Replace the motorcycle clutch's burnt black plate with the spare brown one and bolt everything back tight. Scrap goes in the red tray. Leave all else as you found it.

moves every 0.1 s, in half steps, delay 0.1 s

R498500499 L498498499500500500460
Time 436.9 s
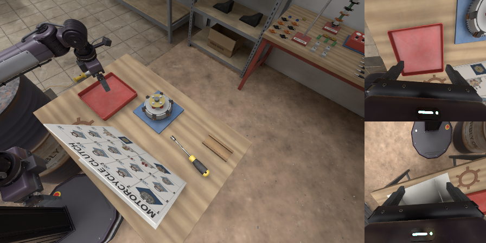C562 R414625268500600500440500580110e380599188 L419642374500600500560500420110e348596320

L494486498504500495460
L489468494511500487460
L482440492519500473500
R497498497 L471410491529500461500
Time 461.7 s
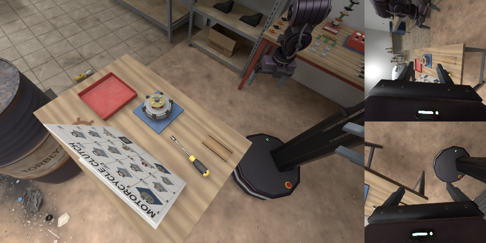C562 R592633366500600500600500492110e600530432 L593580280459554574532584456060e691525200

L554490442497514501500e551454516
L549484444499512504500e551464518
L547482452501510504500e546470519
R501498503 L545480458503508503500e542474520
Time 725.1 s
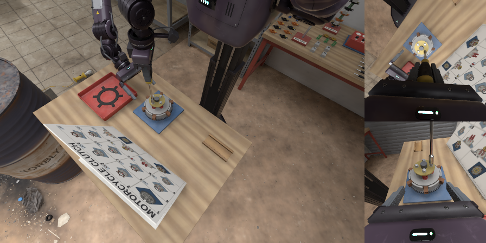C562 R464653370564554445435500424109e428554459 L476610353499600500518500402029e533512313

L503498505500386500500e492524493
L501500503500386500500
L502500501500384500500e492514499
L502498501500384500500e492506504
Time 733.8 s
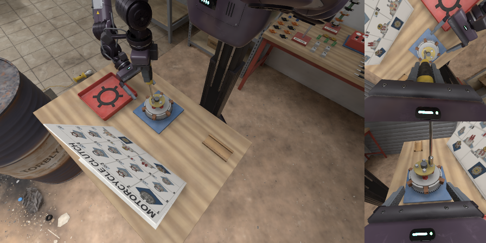C562 R464653370564554445435500424109e428555459 L475611353501600500500500600029e531518311

L498496499500486500500
L504500501500498500500
L506504502499510502500e498494506
L506504502499520502500
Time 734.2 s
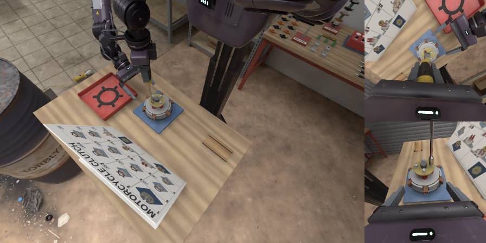C562 R464653370564554445435500424109e429555459 L474612353500600500495500600029e530518311

L504502501500524500500
L502502501500524500500
L503502499500514500500
hold
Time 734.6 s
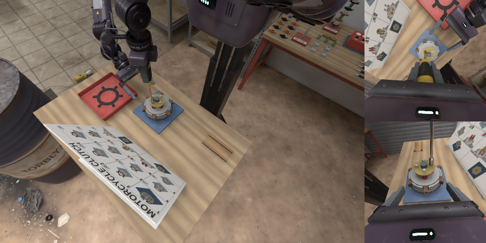C562 R464653370564554445435500424109e428554459 L474612353501600500510500600029e530517312

hold
hold
L504498501500546500500
L503498503500594500500e498474520
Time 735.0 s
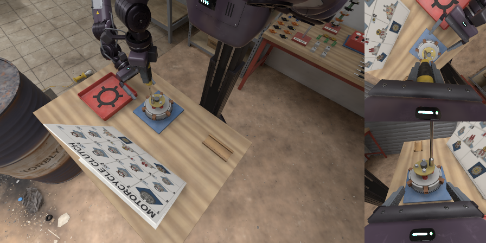C562 R464653370564554445435500424109e429555459 L474613353501600500524499597029e530516312

L505498504497608501500
L505498504497608501500
L506498502497610501500e502468526
L506498502499610502500
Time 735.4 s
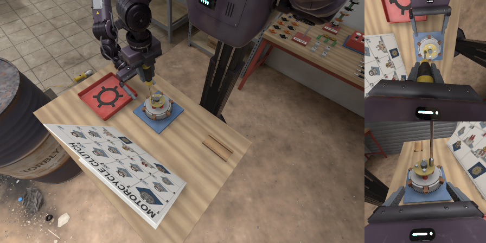C562 R464653370564554445435500424109e429555459 L474613354500600500588500548029e531509317

L506498500497608501500e504468527
L506498500497608501500
L504498499497610501500e504470528
L504498499497610501500
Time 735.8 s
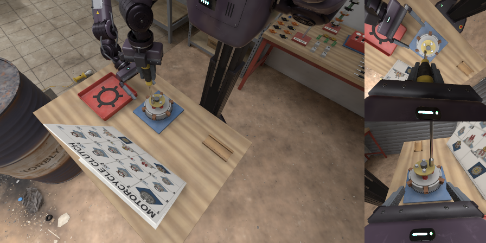C562 R464653370564554445435500424109e429555459 L475613354499600500594500467029e532502322

L505498497497608501500e504470533
L505498497499610502500
L503496497497610501500
L503496497497610501500e500492513
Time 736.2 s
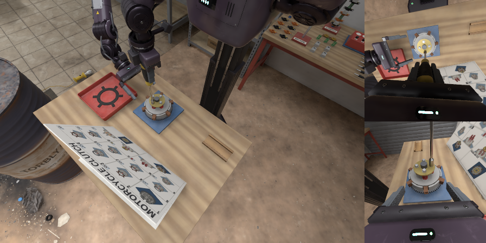C562 R464653370564554445435500424109e428555459 L476613354499600500539500408029e534496329

L503498497499608502500e499502497
L501498496499608502500e499502497
L501498496499610502500e499502502
L501498498499610502500e497502501
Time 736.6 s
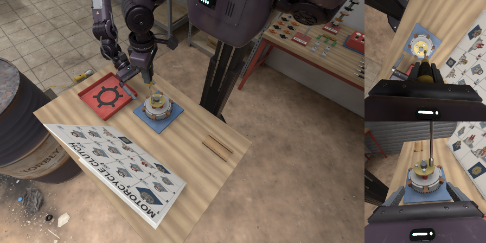C562 R464653370564554445435500424109e428554459 L475613353499600501468500405029e534496328

L501498498497610501500e496504499
L501496498497600501500e497504497
L501490498499554502500
L503482499499502502500e504506487
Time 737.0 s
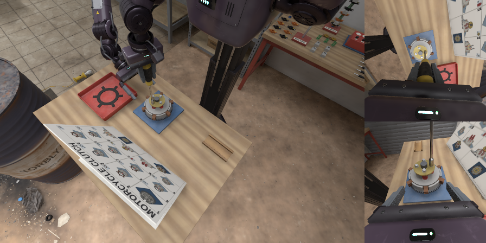C562 R464653370564554445435500424109e428554459 L475612353500600501411500454029e534496328

L504486501499448502500e502516473
L508496502502408501500e495526469
L506500502502392501500e493528470
L505498504500392500500
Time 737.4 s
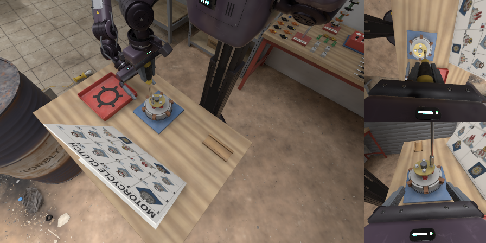C562 R464653370564554445435500424109e428554459 L475611353499600501443500418029e535499323

L504498506500392500500
L503498505502390501500
L503500503502390501500
L504500501500392500500e490530486
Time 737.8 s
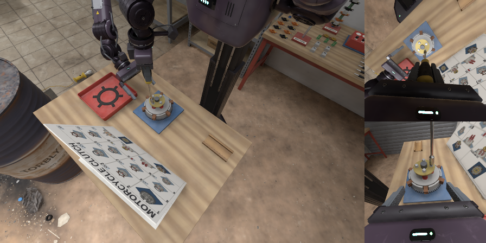C562 R464653370564554445435500424109e428554459 L475611353498600500522501403029e534506317

L503498503500392500500
L501498504500390500500e490524493
L501498503500390500500e490520497
L499498502500390500500
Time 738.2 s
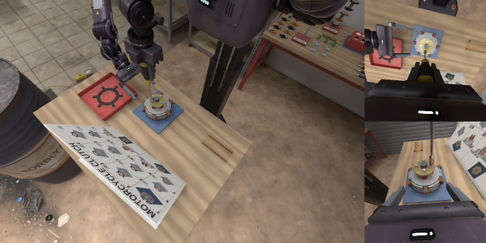C562 R464653370564554445435500424109e429555459 L475611354499600499592501460029e532513313

L502500501502390501500e490528491
L501500498502390501500e492516498
L501498498500390500500e495506503
L502498501501390498500e494502504
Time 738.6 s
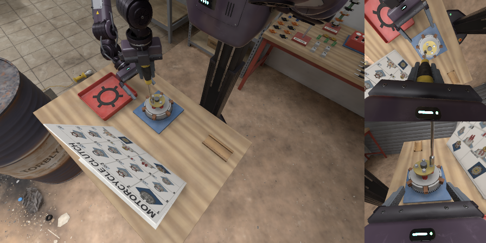C562 R464653370564554445435500424109e428554459 L474611354500600499595501532029e531516312

L502498501500392500500e495504503
L501500498500390500500e499498504
L501498498502390501500e500502500
L503498497500398500500e499506497
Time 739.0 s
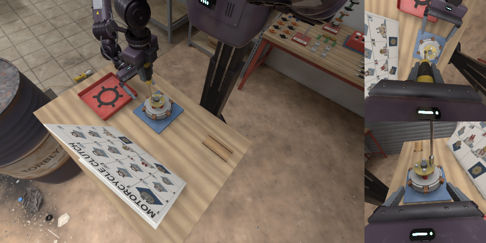C562 R464653370564554445435500424109e429555459 L474611353501600500540500592029e530517312

L505500497500436500500e497500501
L504504501
L504506501e496498505
L504508501500500500500e496500505
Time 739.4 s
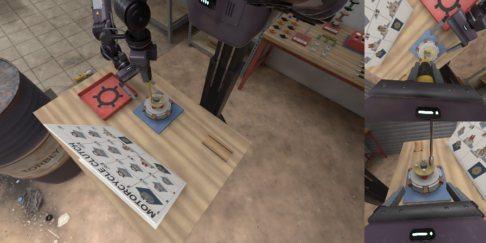C562 R464653370564554445435500424109e428554459 L474612353501600500503500600029e530517312

hold
hold
hold
L504498501500546500500
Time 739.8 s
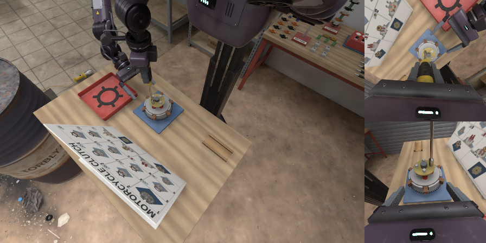C562 R464653370564554445435500424109e428554459 L474613353501600500502500600029e530517312

L503498503500594500500
L505498504499610502500e501468523
L505498504499610502500
L506498502497612501500
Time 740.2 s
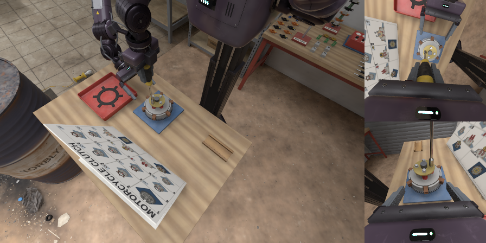C562 R464653370564554445435500424109e429555459 L474613354500600500563500577029e531512315

L506498502497612501500e502466528
L504498499500612500500
L504498499497612501500
L506498500497610501500e505468531
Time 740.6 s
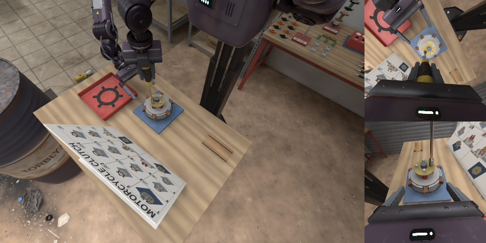C562 R464653370564554445435500424109e428554459 L475613354500600500600500492029e532504321

L506498500497612501500
L505498497497612501500e506470533
L505496497499612502500
L503496497499612502500e503486518
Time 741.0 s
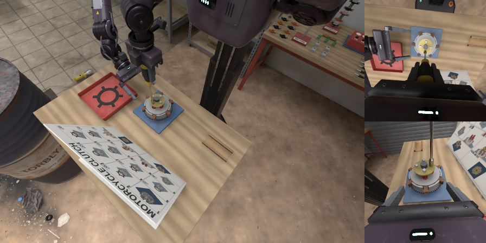C562 R464653370564554445435500424109e429555459 L475613354499600500560501420029e534497328

L503496497497612501500e500496506
L503498497499612502500e499500502
L501498496499612502500e500500500
L501498496499612502500e498502499
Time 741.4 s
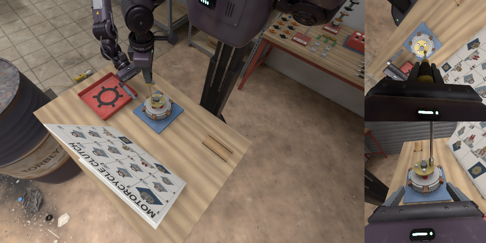C562 R464653370564554445435500424109e428555459 L475613353499600500479500402029e534496329

L501498498499612502500e497506495
L501498498499610502500e498504499
L501496498499602502500e498504499
L503490499499558502500
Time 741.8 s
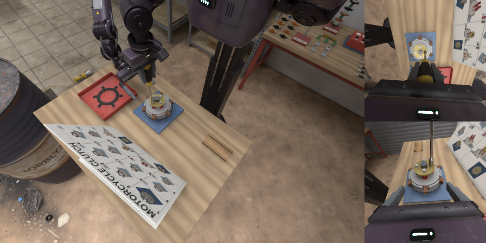C562 R464653370564554445435500424109e428555459 L475613353500600501419500441029e534497328

L502482501499502502500
L504486501499446502500
L506494502500408500500
L506500502502394501500
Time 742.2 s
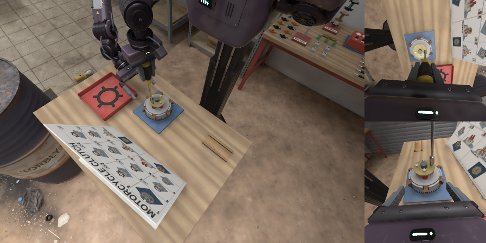C562 R464653370564554445435500424109e429555459 L475611353499600500434500425029e535498324

L506500502502392501500
L505500504500390500500
L504498506500390500500
L503498505500392500500e491528482
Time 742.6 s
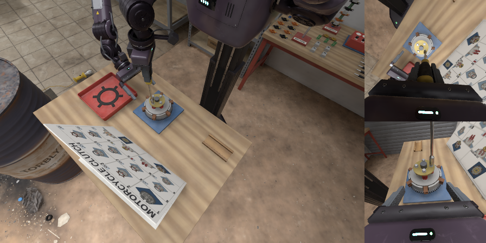C562 R464653370564554445435500424109e429555459 L475611353498600500511500401029e534505317

L501498503500390500500
L501498503500390500500
L501500503500390500500e490530486
L502500501500390500500e491518495
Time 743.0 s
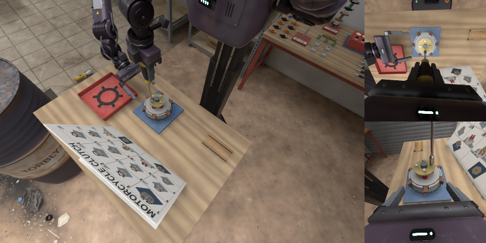C562 R464653370564554445435500424109e429555459 L475611354499600499575500434029e532510315

L501498503500392500500
L501498503502390501500
L500498500502390501500e493528489
L501498498500390500500e495506503
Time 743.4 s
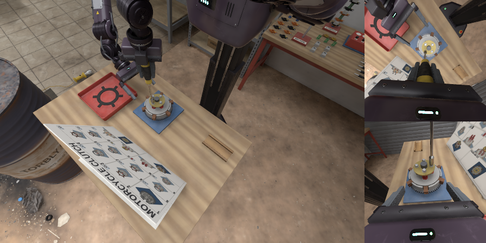C562 R464653370564554445435500424109e429554459 L474611354500600500598501522029e531517311

L502500501500392500500e494500506
L502498501500392500500e496498505
L501498498500390500500e497502501
L501498496500390500500e497502501
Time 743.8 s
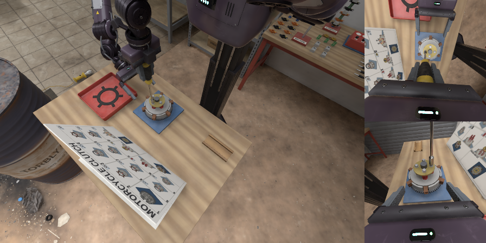C562 R464653370564554445435500424109e429554459 L474611354500600499550500587029e530517312

L503500497502398501500
L503502499502436501500e497514495
L504504499500478500500
L504504501
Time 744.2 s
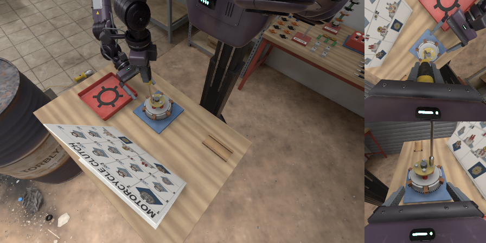C562 R464653370564554445435500424109e428554459 L474612353500600500503500600029e530518311

L504506501500500500500
hold
hold
L504498501
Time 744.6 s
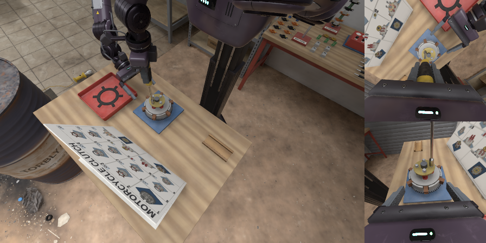C562 R464653370564554445435500424109e428554459 L474613353501600500502500600029e530519311

hold
hold
hold
L504498501500546500500
L503498503500594500500e499474516
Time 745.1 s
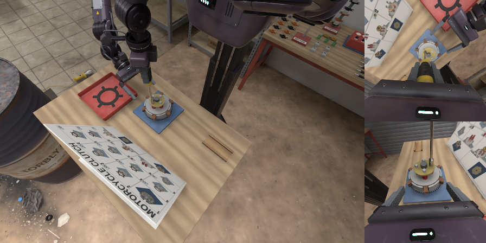C562 R464653370564554445435500424109e428554459 L474613353501600500503500600029e530519311

L505498504499610502500
L505498504499610502500e501468523
L506498502499610502500
L506498502497612501500
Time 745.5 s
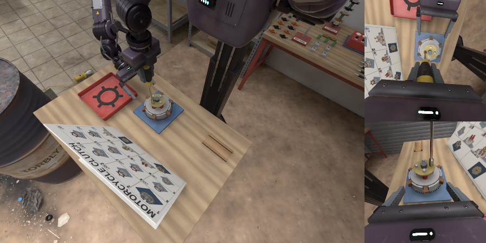C562 R464653370564554445435500424109e429555459 L474613354500600500578500562029e531511315

L504498501497610501500e502466528
L504498499497610501500
L504498499499612502500
L505498497499612502500e504470528
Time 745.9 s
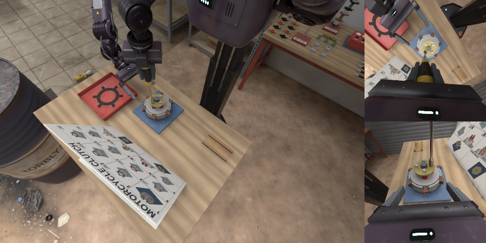C562 R464653370564554445435500424109e428554459 L475613354500600500600500493029e532506319

L505498497499612502500
L505498497497610503500
L504498499497610503500
L503496497497610501500
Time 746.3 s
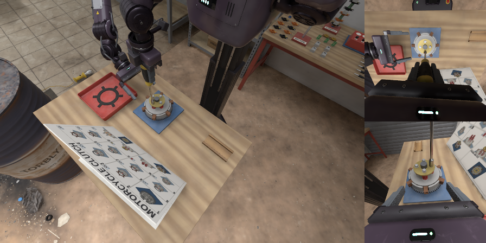C562 R464653370564554445435500424109e428554459 L475613354499600500552500415029e533498326

L501496496499612502500e501490515
L501498496499610502500e499500502
L501498496499610502500e499504497
L501498496499612502500e498502499
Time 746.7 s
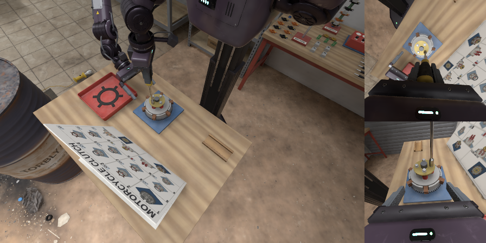C562 R464653370564554445435500424109e428554459 L475613353500600500481500402029e534497328

L501498498499612502500e498502499
L501496498499602502500e497506497
L503490499499556502500
L502482501499500502500
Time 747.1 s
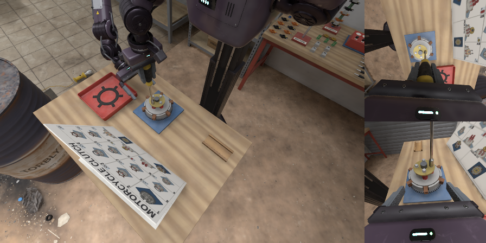C562 R464653370564554445435500424109e429555459 L475613353500600501413500451029e534497328

L504486501499446502500
L508494502500410500500
L508500502502394501500
L503500503500392500500
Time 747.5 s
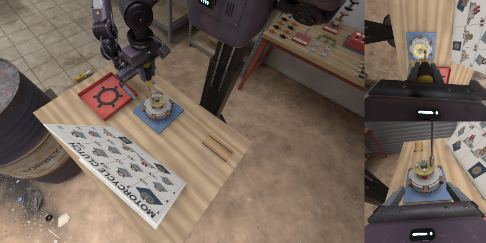C562 R464653370564554445435500424109e429555459 L475611353499600501436500423029e535499324

L503500503500392500500
L503498503500390500500
L503498503500390500500e492528480
L503498505500390500500
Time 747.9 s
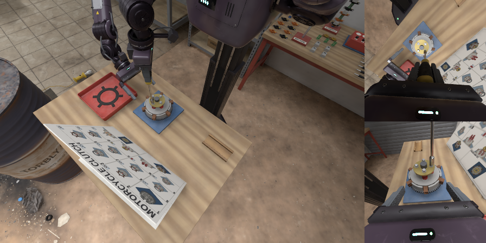C562 R464653370564554445435500424109e429554459 L475611353499600500524500403029e533507316

L503498505500390500500
L501500503500390500500e492530487
L502500501500390500500e494520494
L500498500500390500500
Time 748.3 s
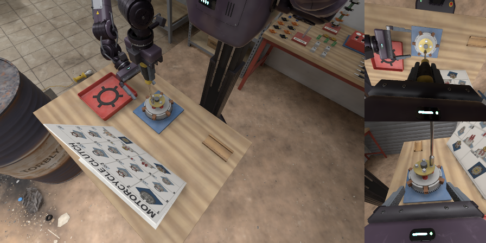C562 R464653370564554445435500424109e429555459 L475611354499600499588500453029e532513313

L499498502500392500500e492524491
L501498503500392500500e494520494
L502498501500390500500e496506501
L501498498500390500500e496506501
